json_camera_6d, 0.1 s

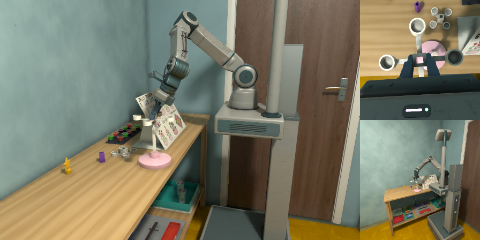R -112 -19 1141, -47 81 34, 24 -26 94, 25. Base. Camera 525, 0 -96 -27
{"arm": {"position": [-0.112, -0.019, 1.141], "rotation": [-0.849, -0.523, 0.072, 0.237, -0.256, 0.937], "gripper": 0.025}, "base": [0.000, 0.000, 0.000]}

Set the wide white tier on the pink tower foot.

{"arm": {"position": [-0.090, -0.017, 1.163], "rotation": [-0.832, -0.538, 0.131, 0.312, -0.259, 0.914], "gripper": 0.000}, "base": [0.000, 0.000, 0.000]}
